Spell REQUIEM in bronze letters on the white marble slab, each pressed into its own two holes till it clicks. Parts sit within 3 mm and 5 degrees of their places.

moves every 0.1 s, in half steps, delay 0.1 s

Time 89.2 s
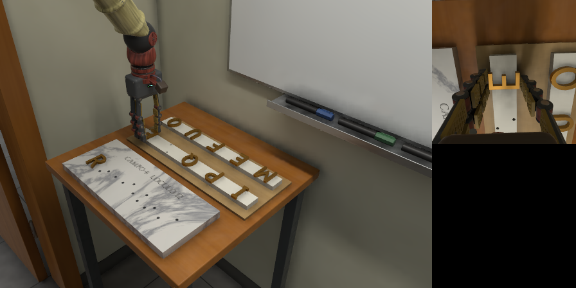C534 R454647486500600500570500572049e421503417

R498464492
R493460484499504502500
R484456469500524500500
R476462452500546500500
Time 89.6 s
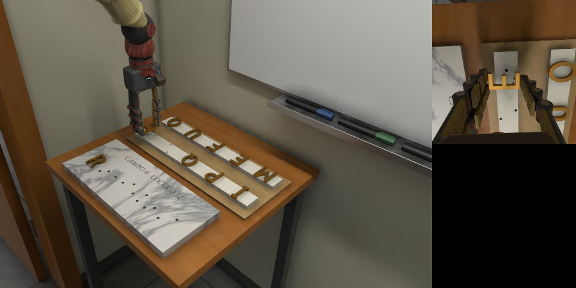C534 R453639483500600500575500567049e420495415

R472470447500572500500
R476480452499592502500
R482488458499600502500
R483492463499602502500
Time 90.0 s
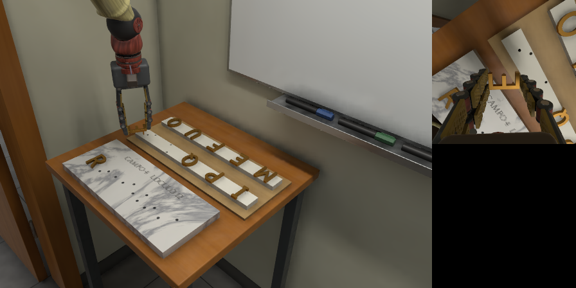C534 R447635473501600501599499511049e417485410

R482494465499602502500
R484494466498602499500
R485494467498602499500
R485494467500602500500
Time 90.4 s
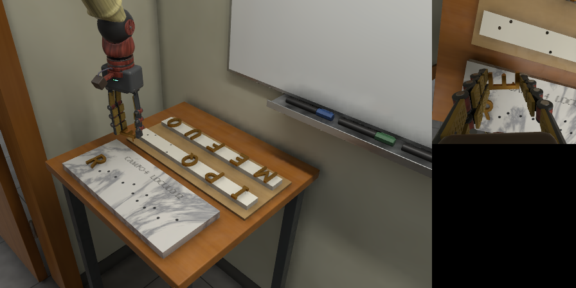C534 R443635466501600500580499439049e415481408

R485496467500600500500
R484498466500602500500
R484500466500602500500
R484498466500602500500
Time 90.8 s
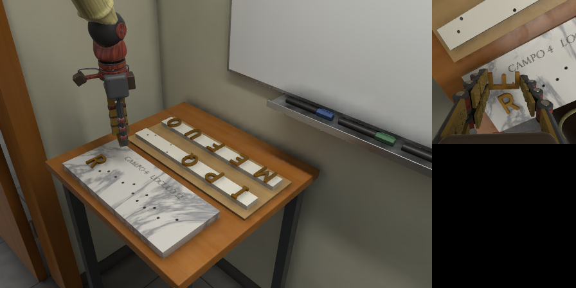C534 R440635460500600500517500401049e414478405

R483502463500598500500
R479504461500594500500
R479508458500586500500
R479510458500572500500
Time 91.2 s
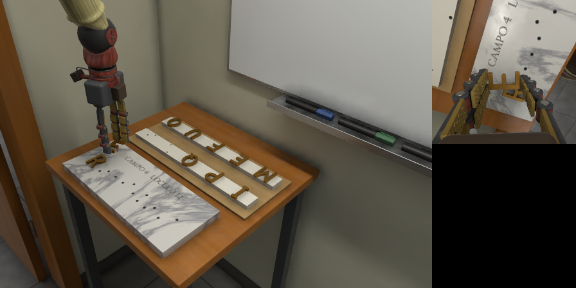C534 R436636452500600500450500413049e413476403

R481518459500548500500
R484520466500526500500
R490520475
R496514488500502500500
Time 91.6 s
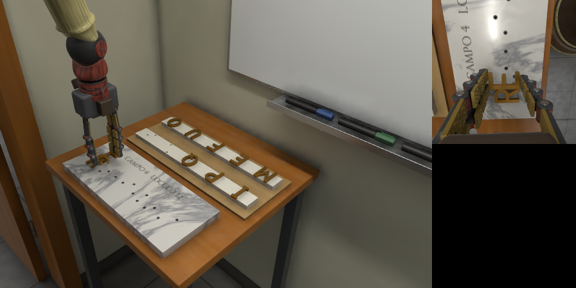C534 R432640445500600500431500428049e412477403

R499508494
hold
hold
hold
R502498497
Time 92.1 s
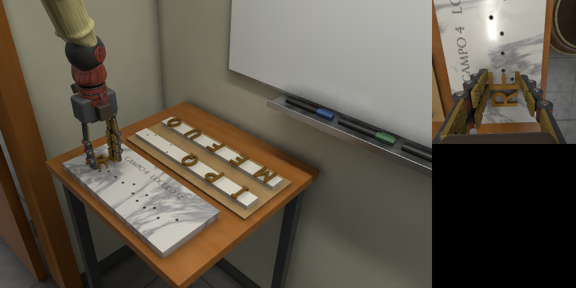C534 R432642445500600499431500428049e413478404

R505502496500502500500
R506504494
R505506496
R501508498
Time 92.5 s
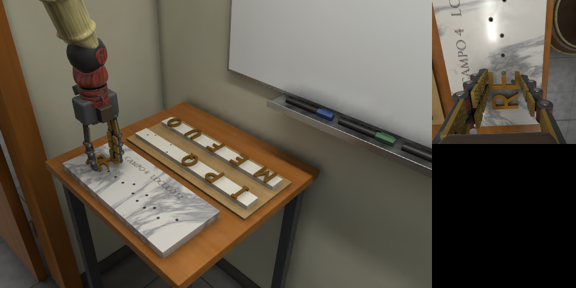C534 R433644444500600499430500429049e413479404

R499508497
R499508497
R502508497
R501506498
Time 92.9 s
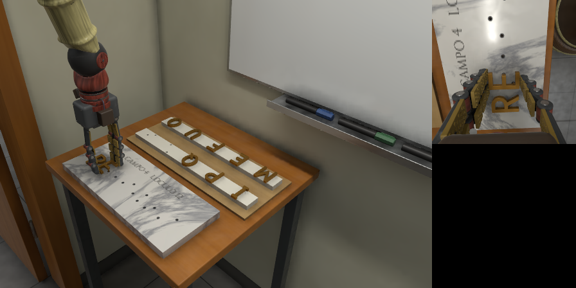C534 R433646445500600499430500428049e414481405

R501502498
R501500498
hold
R502498497
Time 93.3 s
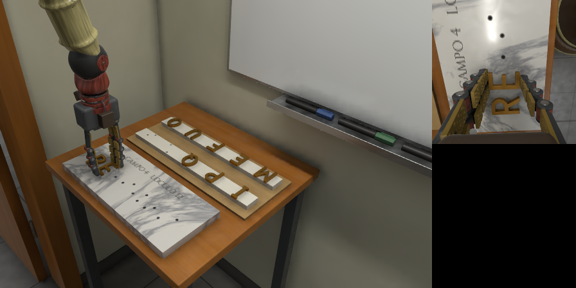C534 R433647445500600499430500429049e414482405

hold
hold
R501498498500500500510
R501498498500500500508
hold
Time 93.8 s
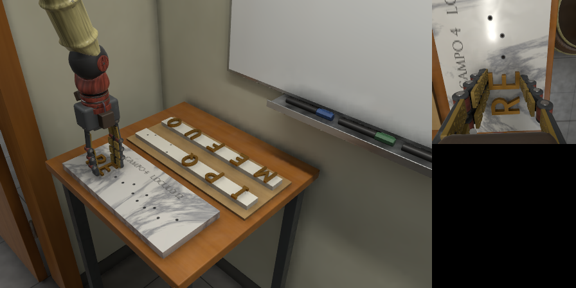C534 R433647445500600499430499428049e414482405

hold
hold
hold
R500494496
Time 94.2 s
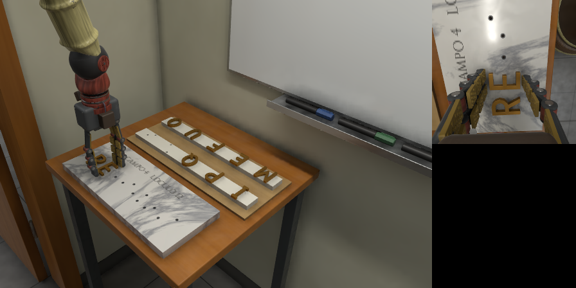C534 R433647445500600499430500428057e414482406

R500490496
R499486497
R499486497
R501488498
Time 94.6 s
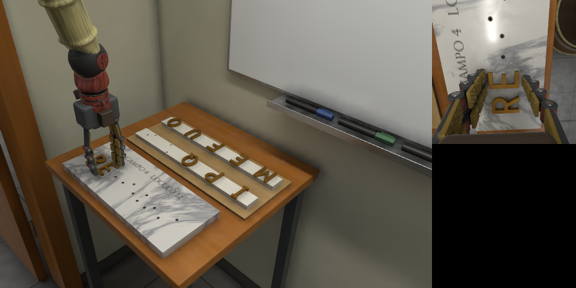C534 R433646444500600499430500428057e414481405

R501492498
hold
R501496498500500500481
hold
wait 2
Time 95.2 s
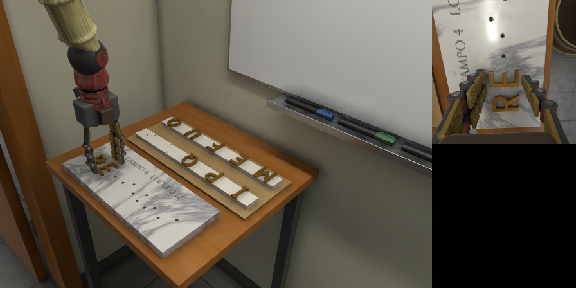C534 R433645445500600499430500428057e414480405

hold
R499498497
hold
hold
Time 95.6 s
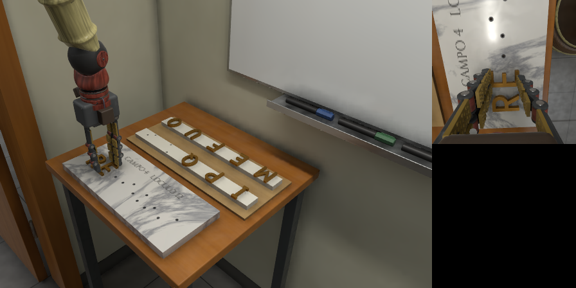C534 R433645445500600499430500428038e414480405

hold
R502500497
R502506497
R499508497
R499510497
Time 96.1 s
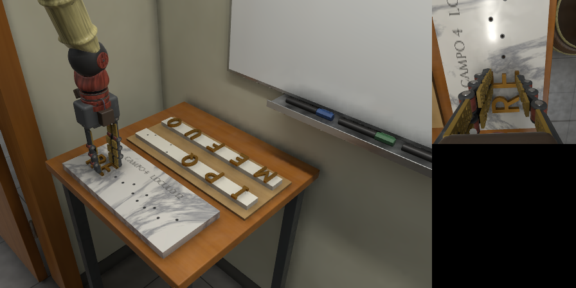C534 R433646444500600499430500428038e414481405

R499516497
R499520497
R501498498
hold
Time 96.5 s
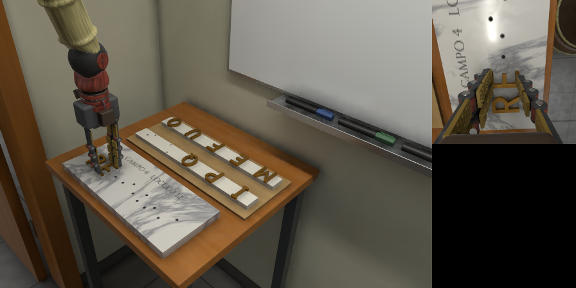C534 R433646445500600499430499428038e414481405

hold
hold
hold
hold
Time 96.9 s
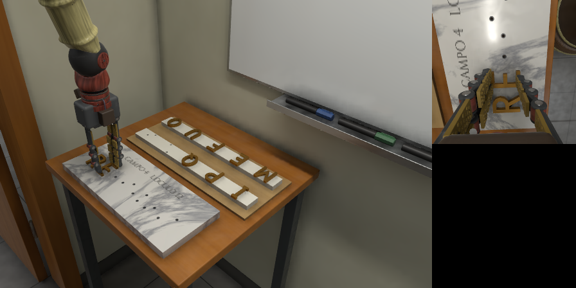C534 R433646445500600499430500428038e414481405

R498486496
R502472497
R521458501
R543456506500500500524
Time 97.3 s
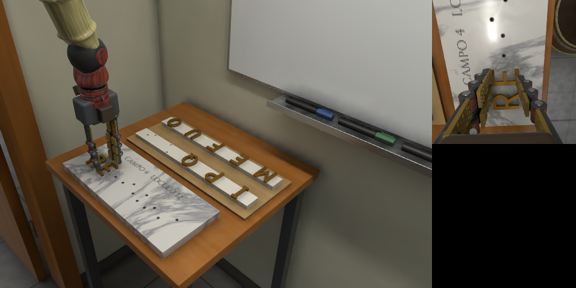C534 R434641445500600499430500428038e414478403

R572462512
R594472516
R606482519
R608490520
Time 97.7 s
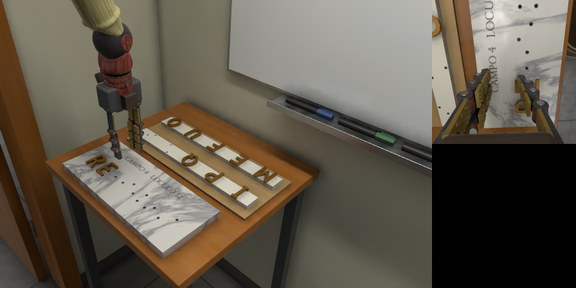C534 R453636448500600499430499428048e423478400

R606496519
R603502517
R592506515
R579510514
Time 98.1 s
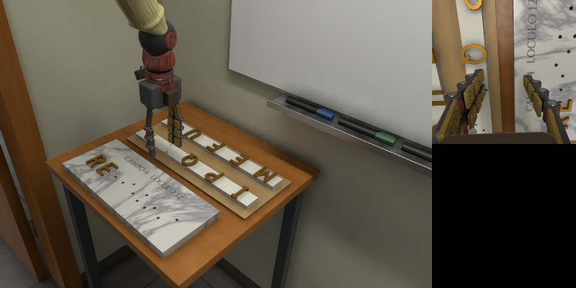C534 R472636452499600499430499428062e431484399

R562514510
R547518508
R527518505
R512514503
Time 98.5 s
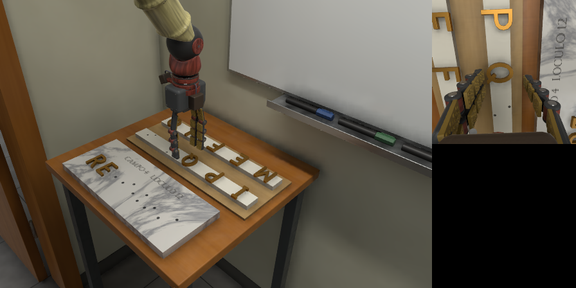C534 R485640454500600499430499428062e439492399

R503506499
hold
hold
hold
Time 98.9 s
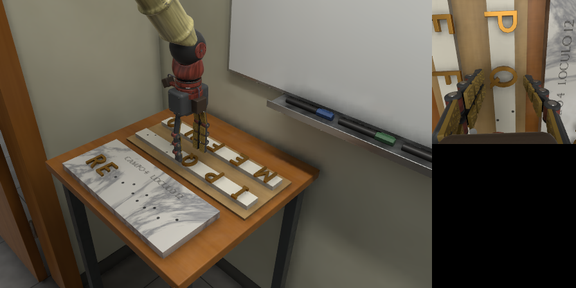C534 R486642454500600499430500428062e440495400

hold
hold
hold
R497498501
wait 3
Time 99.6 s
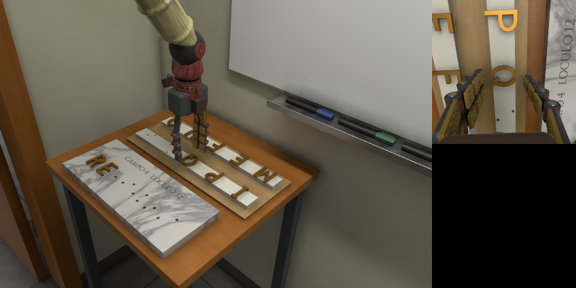C534 R486642455500600499430500428062e440495400

R499502497502502501500
R500510496
R500514496
R501514498
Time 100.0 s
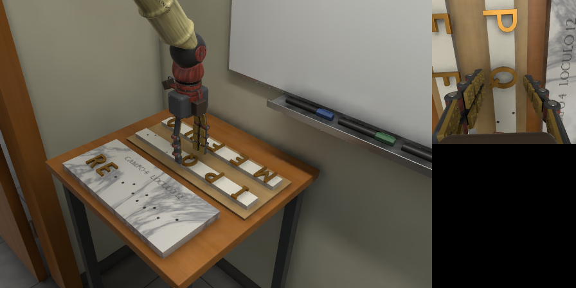C534 R486644454500600500430500429062e441496400

R501510498
R499508497
hold
hold
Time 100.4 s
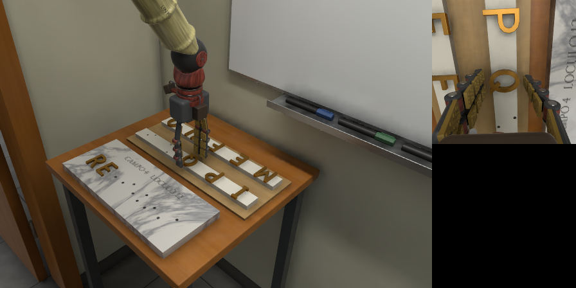C534 R486647454500600500430500429062e441498401

R497496498501500498473
hold
R498498499
hold
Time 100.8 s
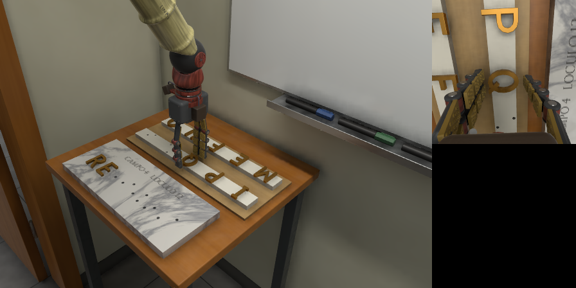C534 R486647454500600500430500429061e441498401

hold
hold
hold
hold
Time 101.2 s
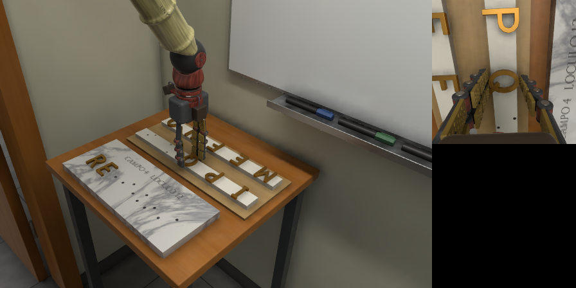C534 R486647454500600500430500429049e441498401

hold
hold
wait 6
R499488497
R498476496
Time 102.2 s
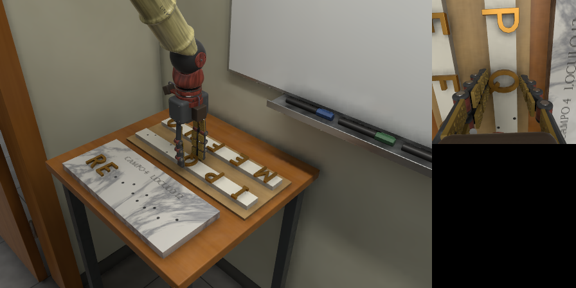C534 R486647454500600500430500429049e441498401

R493464496
R485458493500496500500
R466456486499478502500
R450460478499454502500
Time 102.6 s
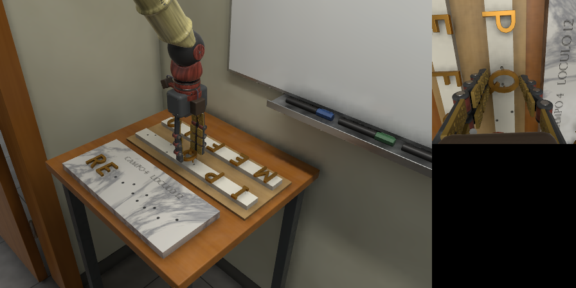C534 R485641454500600501430501428049e439493399

R445470475500426500500
R448482477499408502500
R456488480499400502500
R461492483499398502500
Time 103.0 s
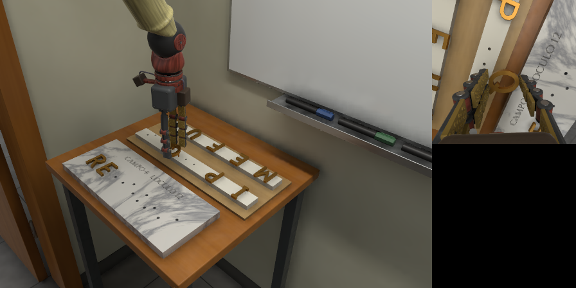C534 R474635449500600501473501404049e433483397

R464494482499398502500
R466492483499398502500
R468494483500398500500
R467496484500398500500
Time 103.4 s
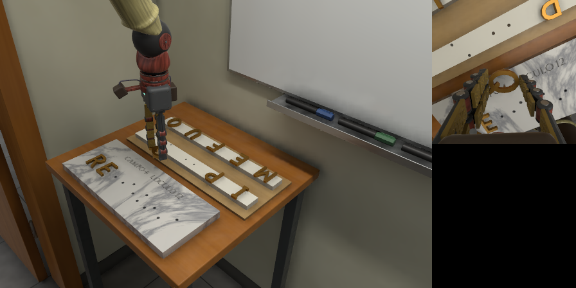C534 R466634446500600500554500416049e429479396

R467498484499398502500
R467498484499398502500
R466498483502398501500
R464500482502398501500
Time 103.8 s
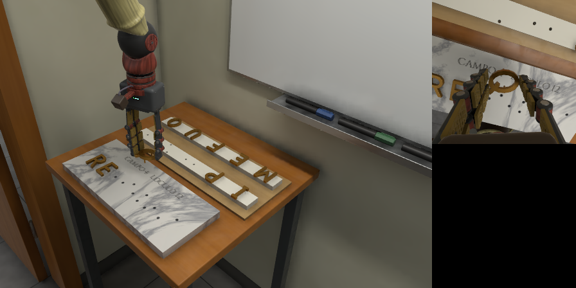C534 R459635443500600499597500476049e426477395

R462500481500400500500
R461504480499404502500
R456508480499414502500
R456512480502428501500
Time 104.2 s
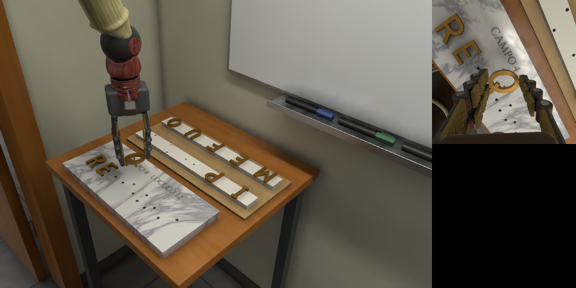C534 R452636439500600499592500539049e423475395

R461518480502452501500
R467522482500476500500
R479518489500490500500
R490514494
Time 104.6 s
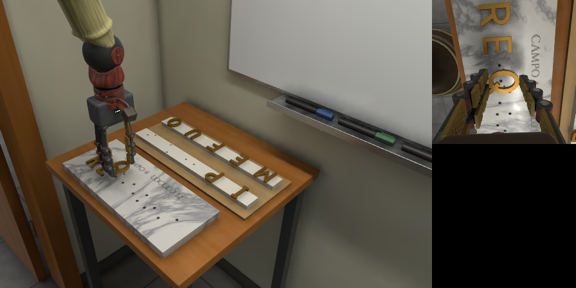C534 R443640436500600500571500570049e420476397

R498508496
hold
hold
hold
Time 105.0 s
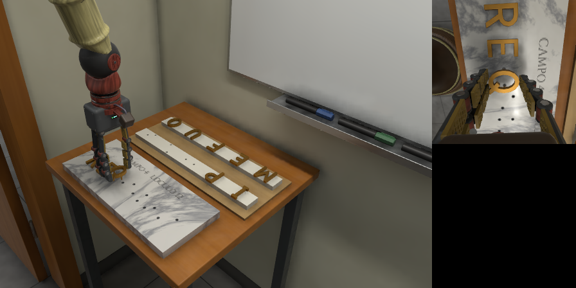C534 R442642435500600500570500572049e420477398

R499496497
hold
hold
R502496497
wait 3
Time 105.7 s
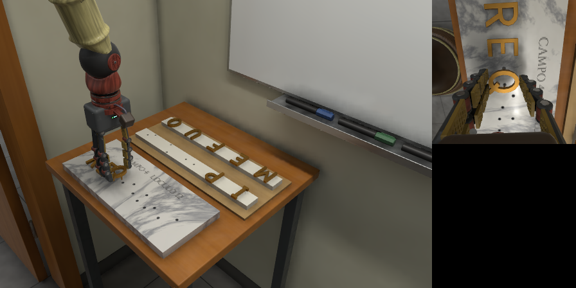C534 R442642435500600500570500572049e420477398

R499498497
R502502497
R503506495
R502508497
R501508498
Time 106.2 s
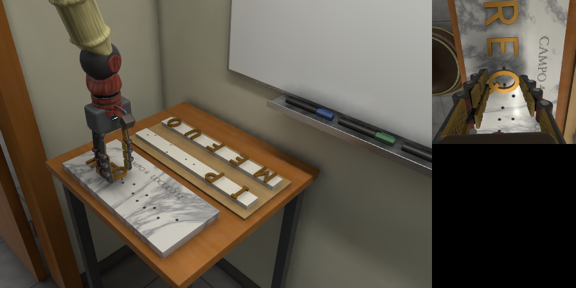C534 R442643435500600499570500572049e420478398

R501506498
R501506498
R499508497
R499506497
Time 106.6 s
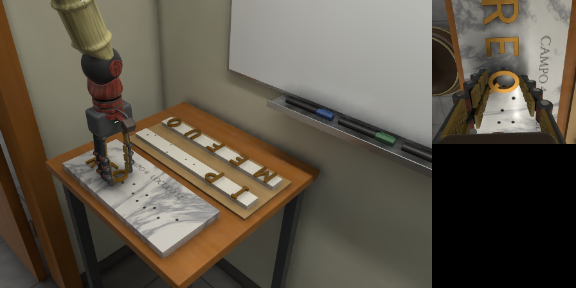C534 R443646435500600500570500572048e421480399

R499504497
hold
hold
hold
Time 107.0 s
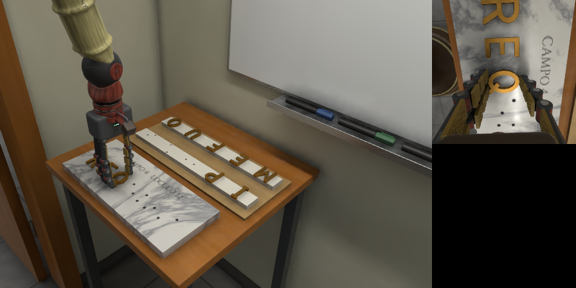C534 R443647435500600500570500571048e421481399

R501498498500500500510
R501498498500500500508
hold
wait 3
R499496497
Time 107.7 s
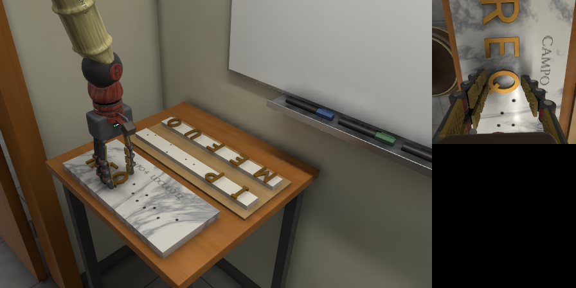C534 R443647435500600500570500571057e421481399

R499490497
R499486497
R501486498
R499490497
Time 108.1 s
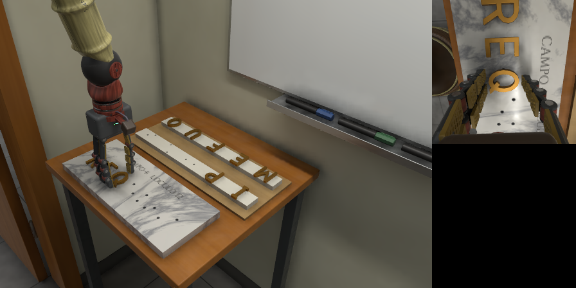C534 R442646435500600500570500571057e421480399

R501492498
hold
R501494498500500500482
hold
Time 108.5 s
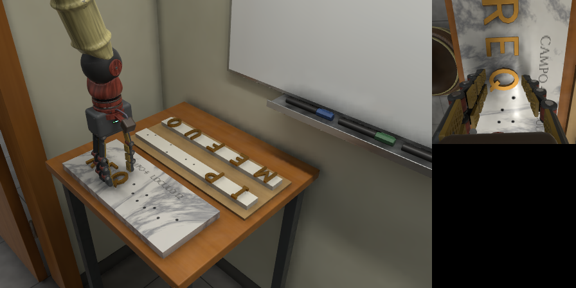C534 R443645435500600500570500571057e421479398

hold
R499498497
hold
hold
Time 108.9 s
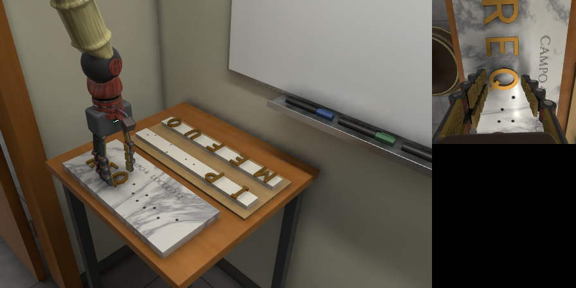C534 R443645435500600499570500571052e421479398

hold
hold
hold
R499502497
R501506498
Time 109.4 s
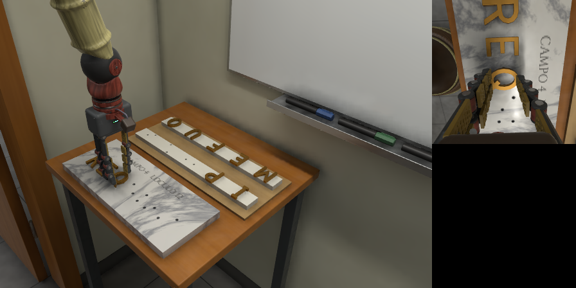C534 R443645435500600500570500571039e421480399

R501508498
R499510497
R499514497
R499518497
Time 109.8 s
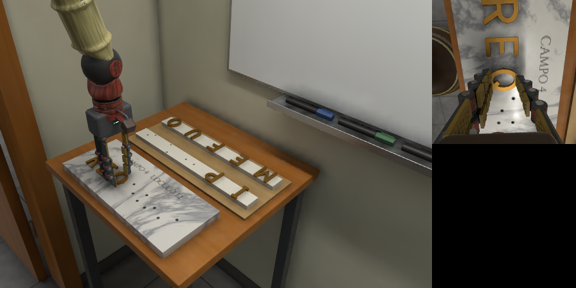C534 R443646435500600500570500571039e421481399

R499524497
R501498498
hold
hold
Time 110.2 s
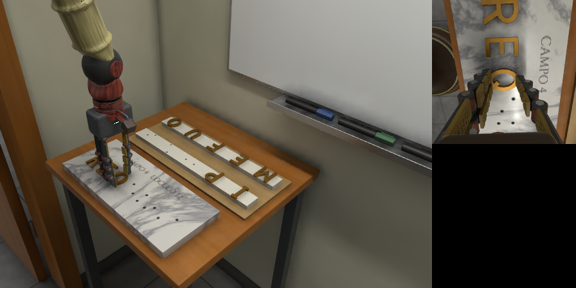C534 R443646435500600499570501571039e421481399

R497498493
hold
hold
R499488494
